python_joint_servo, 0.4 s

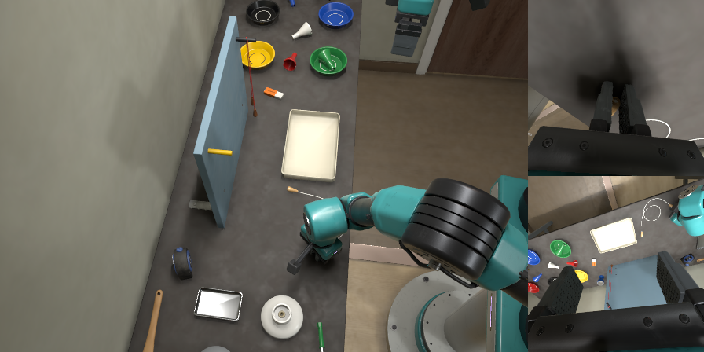R joints -28 10 93 -18 87 30, 493 -194 504, 0 0 -100, 0 100 0, 94. L joints -17 50 116 -46 27 -68, 571 79 14, 0 0 -100, 79 -61 0, 13. Camera 546 499 1095, 17 -48 -86, -96 -26 -5
right.servo_j([-0.485, 0.180, 1.617, -0.309, 1.514, 0.527])
right.gripper.move(0.094)
left.servo_j([-0.291, 0.875, 2.029, -0.796, 0.475, -1.183])
left.gripper.move(0.013)

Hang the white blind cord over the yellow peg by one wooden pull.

left.servo_j([-0.324, 0.818, 2.014, -0.705, 0.538, -1.251])
left.gripper.move(0.000)
